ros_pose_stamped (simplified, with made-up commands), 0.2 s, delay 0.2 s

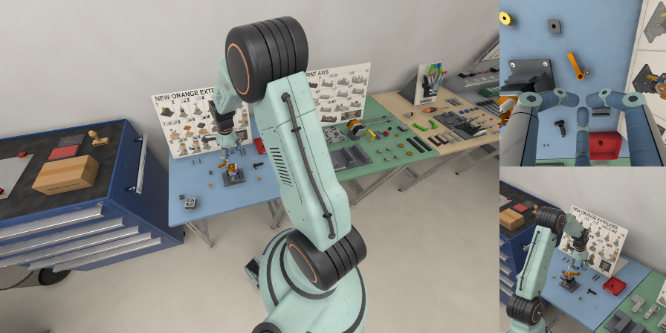R 483 -79 64, 1 0 -100, 57 -82 1, 12, tips 0 -14 133, 12 7 133, -12 7 133. Base. Camera 28 164 678, 45 -36 -82, -63 -77 0
pose: {position: {x: 0.4829, y: -0.0793, z: 0.0638}, orientation: {x: 0.955, y: 0.296, z: 0.004, w: 0.001}}
gripper: {position: 0.0119}
thumb: {thumb_x: 0.0000, thumb_y: -0.0144, thumb_z: 0.1330}
index: {index_x: 0.0117, index_y: 0.0067, index_z: 0.1328}
middle: {middle_x: -0.0120, middle_y: 0.0071, middle_z: 0.1326}
base: {forward: 0.0000, left: 0.0000, turn_left: 0.000}

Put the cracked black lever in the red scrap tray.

pose: {position: {x: 0.4235, y: -0.1399, z: 0.0966}, orientation: {x: 0.901, y: 0.433, z: 0.002, w: 0.005}}
gripper: {position: 0.0121}
thumb: {thumb_x: 0.0000, thumb_y: -0.0142, thumb_z: 0.1331}
index: {index_x: 0.0119, index_y: 0.0067, index_z: 0.1327}
middle: {middle_x: -0.0122, middle_y: 0.0071, middle_z: 0.1325}
base: {forward: -0.0001, left: 0.0001, turn_left: 0.000}
